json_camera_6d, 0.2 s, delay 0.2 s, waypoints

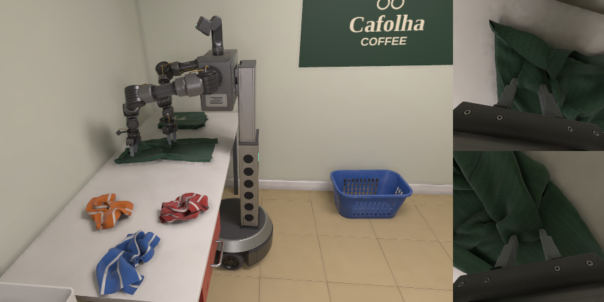R -359 -63 2069, 4 89 46, 47 -42 78, 42. L -578 9 1952, -10 87 47, 13 -46 88, 41. Base. Camera 1723, -4 -89 -46
{"right": {"position": [-0.359, -0.063, 2.069], "rotation": [-0.883, -0.183, 0.432, 0.468, -0.423, 0.776], "gripper": 0.042}, "left": {"position": [-0.578, 0.009, 1.952], "rotation": [-0.987, -0.148, 0.069, 0.131, -0.461, 0.878], "gripper": 0.041}, "base": [0.000, 0.000, 0.000]}

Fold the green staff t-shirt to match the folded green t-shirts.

{"right": {"position": [-0.357, -0.044, 2.078], "rotation": [-0.888, -0.181, 0.422, 0.458, -0.425, 0.781], "gripper": 0.040}, "left": {"position": [-0.577, 0.028, 1.960], "rotation": [-0.986, -0.150, 0.069, 0.131, -0.462, 0.877], "gripper": 0.038}, "base": [0.000, 0.000, 0.000]}
